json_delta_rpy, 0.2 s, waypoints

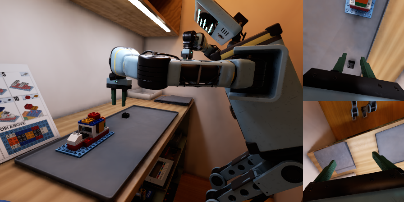R 401 -201 1127, -1 0 -100, 0 100 0, 110. L 583 304 941, 0 1 -100, 99 11 0, 43. Camera 115 890 1125, 43 -87 -22, -89 -46 6

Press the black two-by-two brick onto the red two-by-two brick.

{"right": {"position": {"x": -0.2, "y": -0.5, "z": -0.6}, "rotation": {"roll": 0.1, "pitch": -0.4, "yaw": 0.2}}, "left": {"position": {"x": 13.7, "y": -48.8, "z": -20.0}, "rotation": {"roll": 0.0, "pitch": 0.0, "yaw": 2.4}}}
